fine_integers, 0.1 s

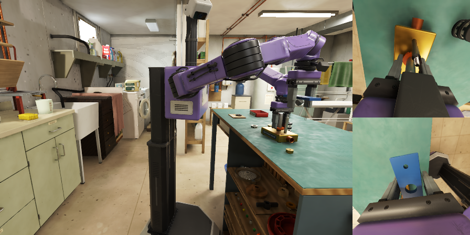R 509 -187 209, 0 0 -100, -92 -40 0, 58. L 509 43 67, 0 0 -100, 91 40 0, 45. Base. Camera 260 -958 307, -28 93 -22, 96 29 0
50853,-18710,20902,26290,-17193,26,5794,50928,4341,6672,17133,26288,17,4480,0,0,0

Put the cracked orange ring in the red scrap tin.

50809,-18707,20964,26294,-17200,45,5415,50895,4434,12045,17133,26273,19,3888,7,0,2
